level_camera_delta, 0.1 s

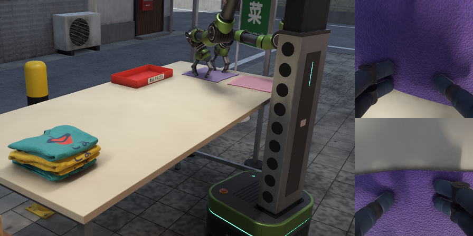R 285 584 2450, 0 100 0, 81 0 -58, 44, tips 0 -31 146, 12 31 146, -12 30 146. L 164 584 2295, -3 100 2, 90 3 -44, 44, tips 0 31 145, 12 -31 147, -12 -30 146. Base. Camera 603, 1 35 94, 100 -4 0

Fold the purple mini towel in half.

R499502500500500500488t500509498i500494500m500493500 L500503500500500500488t500491498i500507499m500506498
